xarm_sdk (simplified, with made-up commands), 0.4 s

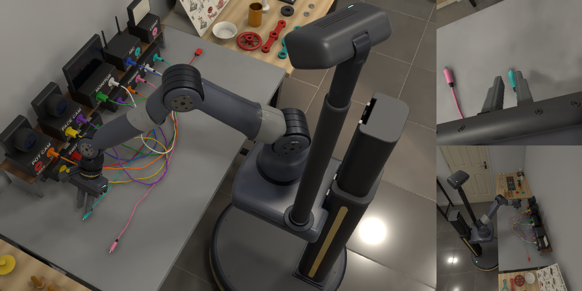R 533 413 56, 2 50 -86, 100 -4 0, 20. Base. Camera -123 783 1320, 26 -50 -83, -88 -47 0
arm.set_servo_cartesian([533.3, 412.9, 56.4, -179.8, -30.2, 87.4])
arm.set_gripper_position(153)
base.move(0.0, 0.0, 0.0)

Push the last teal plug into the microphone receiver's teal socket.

arm.set_servo_cartesian([533.8, 412.1, 41.7, -179.8, -30.2, 87.4])
base.move(0.2, 0.0, 0.0)
